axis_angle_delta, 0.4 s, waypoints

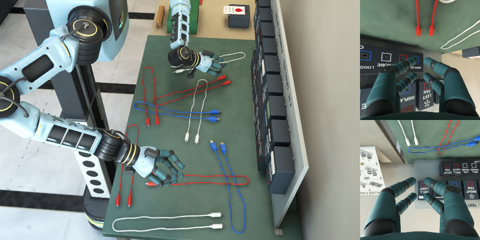R 331 -420 226, 85 0 -53, 0 100 1, 14, tips 19 -15 131, 19 15 131, -19 15 131, -19 -15 131. L 456 186 119, 74 42 -53, -49 87 0, 12, tips 19 14 131, 19 -14 131, -19 -14 131, -19 14 131. Base. Camera 395 -964 1112, -6 64 -76, 100 9 0

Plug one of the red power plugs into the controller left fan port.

right position: 0.0 0.0 0.1; rotation: -0.22 0.20 0.95 0.7; gripper: 1.4; thumb: 0.0 -0.1 0.0; index: 0.0 0.1 0.1; middle: 0.0 0.1 0.1; ring: 0.0 -0.1 0.0
left position: 1.7 1.4 -2.6; rotation: -0.25 0.10 -0.96 0.7; gripper: 1.2; thumb: 0.0 0.0 0.0; index: 0.0 0.0 0.0; middle: 0.0 0.0 0.0; ring: 0.0 0.0 0.0
base: 0.0 0.0 0.0
